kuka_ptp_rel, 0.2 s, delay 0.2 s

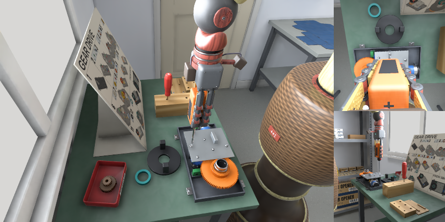R joints -1 5 35 102 0 37 3, 516 9 217, 0 0 -100, -4 -100 0, 41. Torso joints 260. Base. Camera 685 394 617, -15 -71 -69, -98 19 2

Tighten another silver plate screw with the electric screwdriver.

PTP_REL {A1 0.14, A2 0.77, A3 0.53, A4 -0.27, A5 0.01, A6 -1.03, A7 -0.15}
GRIP(32.3)
